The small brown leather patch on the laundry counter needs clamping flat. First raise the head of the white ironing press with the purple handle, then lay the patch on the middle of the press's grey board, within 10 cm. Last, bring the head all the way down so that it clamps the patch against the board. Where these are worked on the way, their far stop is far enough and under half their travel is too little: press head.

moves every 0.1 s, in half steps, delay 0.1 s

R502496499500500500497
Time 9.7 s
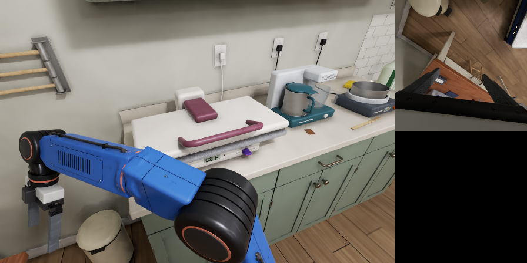C533 R379640325477590463582497443128

R514488502502502503500
R535474508507506505491
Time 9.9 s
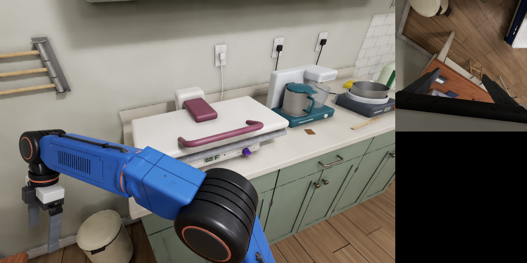C533 R380640326476590463582498442128

R558458515509508508500
R574448523510510510494
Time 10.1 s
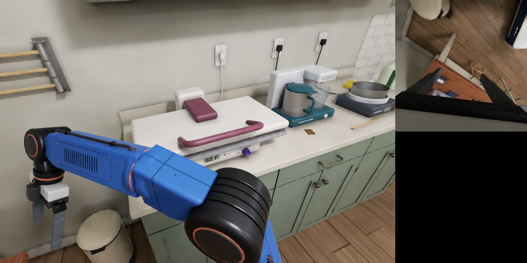C533 R384637327474590466580501441119

R584442526513512510500
R588440525516514510495
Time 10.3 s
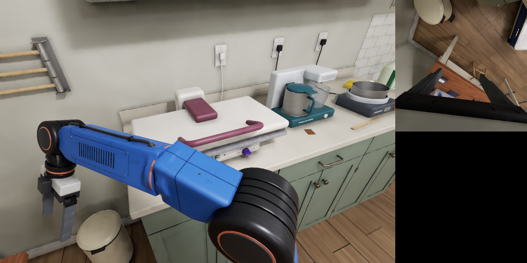C533 R392631330469590471578507438113

R588440525516514510500
R590440523516514508494
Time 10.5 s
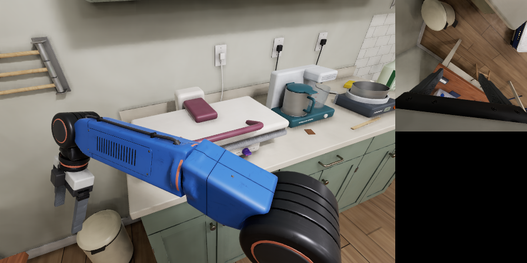C533 R404624333462590479573515433108

R589442526518514506500
R591442525519514508494
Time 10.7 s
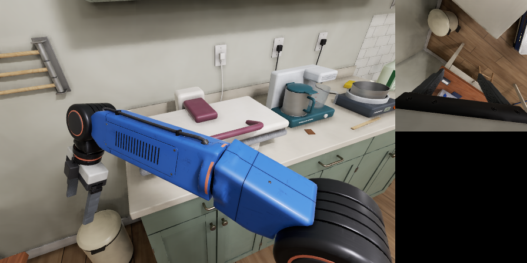C533 R411619336459590485570520431102

R590442523519514508500
R593442524518514506494
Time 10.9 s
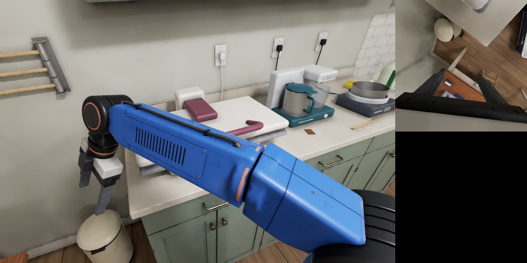C533 R424612339455589495564529429096

R593444524519514505500
R593444524521516504494
